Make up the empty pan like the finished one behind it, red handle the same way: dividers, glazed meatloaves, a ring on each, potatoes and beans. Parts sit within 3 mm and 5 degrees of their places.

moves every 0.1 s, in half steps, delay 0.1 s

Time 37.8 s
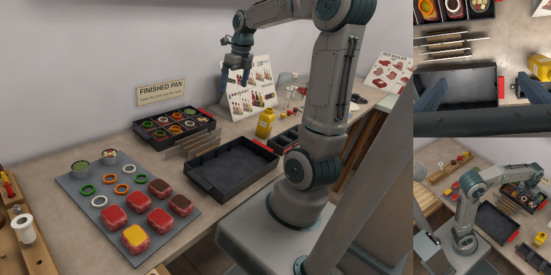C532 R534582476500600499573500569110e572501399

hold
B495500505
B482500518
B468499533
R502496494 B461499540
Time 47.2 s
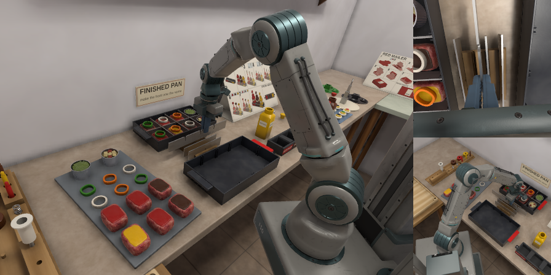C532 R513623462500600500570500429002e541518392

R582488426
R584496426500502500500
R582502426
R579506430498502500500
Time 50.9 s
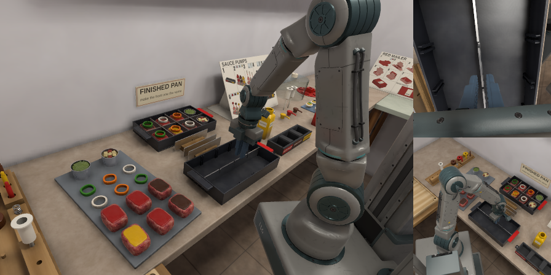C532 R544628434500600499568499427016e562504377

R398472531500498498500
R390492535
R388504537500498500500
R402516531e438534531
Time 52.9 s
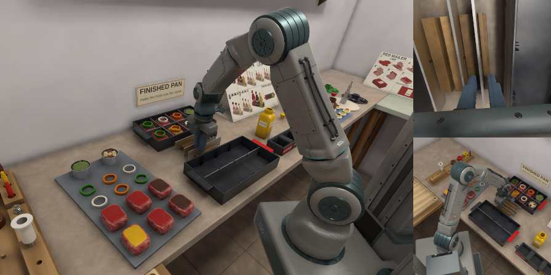C532 R508635445500600499570499429016e538518387

hold
hold
R500498500
R500488500
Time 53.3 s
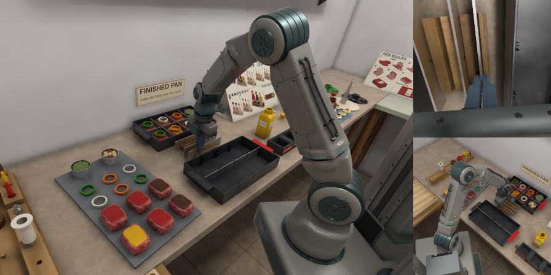C532 R508635445500600499570499429002e538518387

R500478500
R502468500
R502462500502498500500
R506456498500484500500
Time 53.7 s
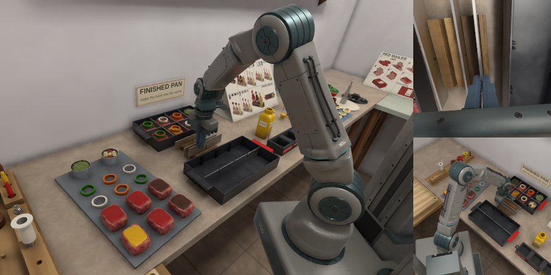C532 R508631445500600499570499429002e539516386

R514454497500470500500
R526460495500462500500
R536468494500460500500
R544478492500460498500
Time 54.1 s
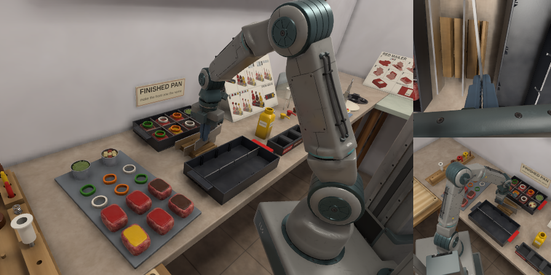C532 R512622445500600500584500445002e546512383

R548484492500462498500
R551490490500462500500
R553492490500462500500
R552496492500460500500
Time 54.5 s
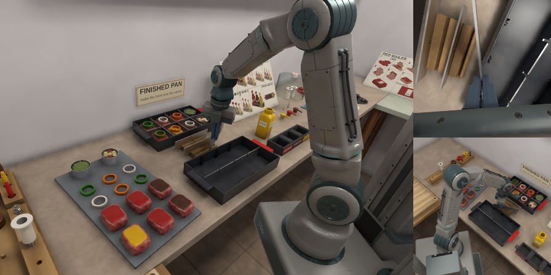C532 R522619443500600500596500471002e554508381

R550498492500460500500
R551500490500462498500
R551498490500462498500
R551500490500462500500
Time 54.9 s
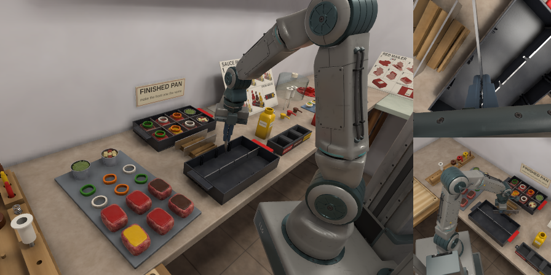C532 R532619441500600500600500499002e562505379

R552500492500462500500
R553500490500462500500
R551498490500460498500
R550500492500460498500
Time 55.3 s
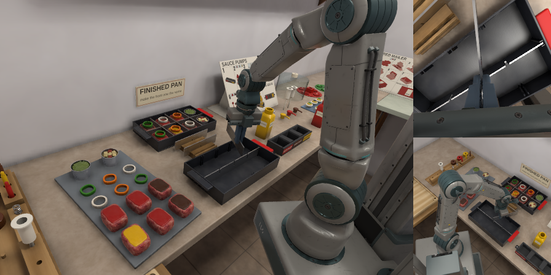C532 R543619439500600500596500526002e568503377

R552502492500462500500
R552504492500462500500
R551504490500462500500
R547512490500462498500
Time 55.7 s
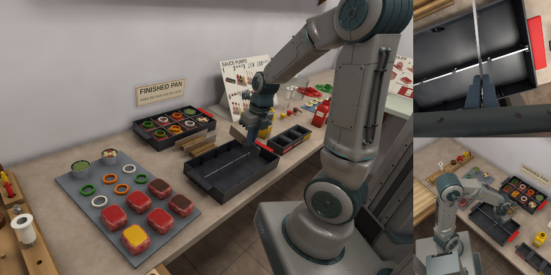C532 R554619437500600499585500552002e574502375

R540516494500466500500
R524512497500478500500
hold
hold
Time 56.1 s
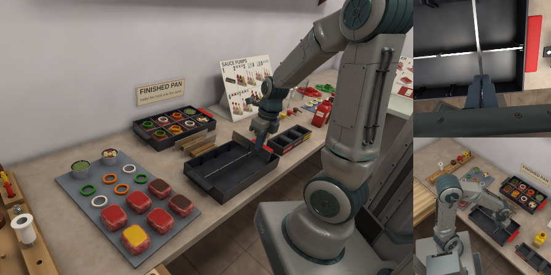C532 R560622436500600499573500568002e576501375

hold
R500506500
R500514500
R500520500
